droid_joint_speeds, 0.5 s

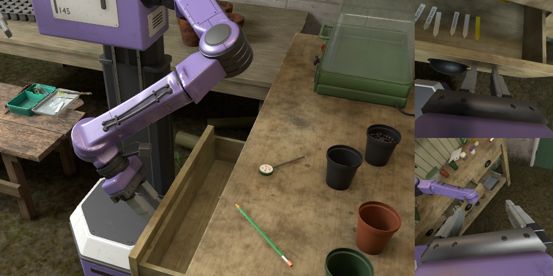R joints 140 58 56 133 100 31 19, 439 -40 419, 39 72 -58, 75 -61 -26, 94. L joints 81 46 66 100 19 117 115, 458 326 78, 0 62 -79, 100 0 0, 32. Torso joints 732. Camera 1062 655 776, -77 -26 -59, -33 95 1

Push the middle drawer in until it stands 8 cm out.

[0.00, 0.01, 0.00, 0.00, 0.00, 0.00, -0.01, 0.00, 0.03, 0.33, -0.04, -0.03, 0.00, -0.26, -0.15, 0.66, 0.000]
